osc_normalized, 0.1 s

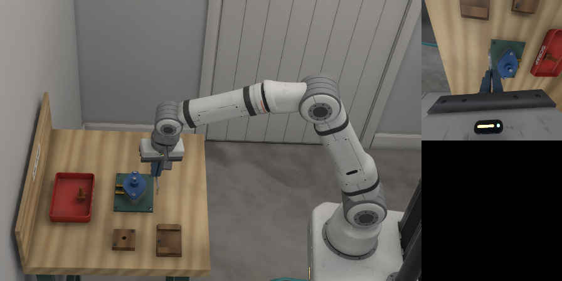R 640 0 104, 13 -8 -99, 94 31 10, 4. Camera 493 1197 1427, 1 -71 -70, -99 -10 9

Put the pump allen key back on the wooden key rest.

[-0.021, 0.051, 0.001, -0.042, -0.020, 0.218, 1.00]
